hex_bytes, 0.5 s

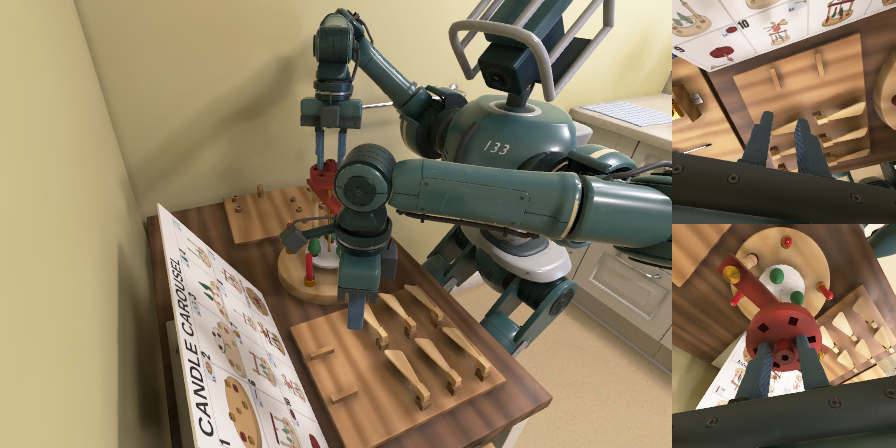R -4 318 693, -1 99 -15, 100 0 -9, 28. L 37 398 378, 0 100 0, 10 0 99, 25. Base. Camera 1388, 1 55 83, 100 -2 0

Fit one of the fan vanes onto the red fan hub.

91262859880185E801BA671C9E79788057B3C5BC58800800800
